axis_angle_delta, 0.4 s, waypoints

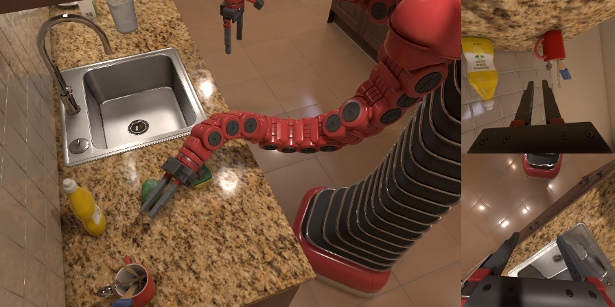R 632 4 1130, 0 0 -100, 0 100 0, 80. L 567 642 1068, 22 93 -30, -97 25 6, 17. Camera 226 909 1784, 26 -56 -79, -91 -42 0

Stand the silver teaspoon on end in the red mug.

right position: 0.0 0.0 -0.1; rotation: 0.71 -0.66 0.24 0.1
left position: -1.1 1.0 0.2; rotation: -0.33 0.93 0.15 0.3; gripper: 3.7
